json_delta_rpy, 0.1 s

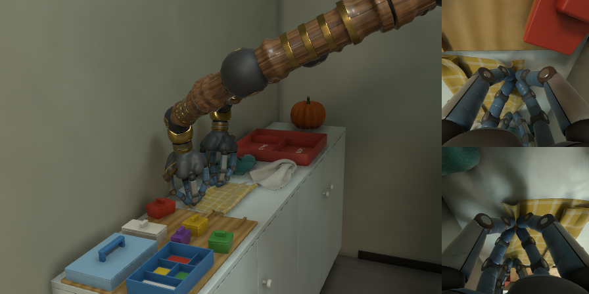R 786 -87 780, 0 21 -98, -71 69 14, 10, tips 0 -14 178, 15 0 179, 0 15 180, -15 0 180. L 793 80 780, 0 -19 -98, 71 70 -13, 10, tips 0 14 178, 14 0 179, 0 -16 179, -15 0 179. Base. Camera 58 1326 1391, 43 -86 -29, -90 -44 -4

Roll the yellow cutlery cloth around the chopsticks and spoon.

{"right": {"position": {"x": -0.7, "y": -0.7, "z": -1.0}, "grip": 0.00, "thumb": {"thumb_x": 0.0, "thumb_y": 1.5, "thumb_z": 0.2}, "index": {"index_x": -2.5, "index_y": 0.1, "index_z": 0.2}, "middle": {"middle_x": 0.0, "middle_y": -1.6, "middle_z": 0.1}, "ring": {"ring_x": 1.8, "ring_y": 0.0, "ring_z": 0.1}}, "left": {"position": {"x": -0.1, "y": 1.0, "z": -0.1}, "grip": 0.01, "thumb": {"thumb_x": 0.0, "thumb_y": -1.8, "thumb_z": 1.0}, "index": {"index_x": -1.5, "index_y": 0.1, "index_z": 0.0}, "ring": {"ring_x": 1.7, "ring_y": 0.0, "ring_z": 0.8}}}
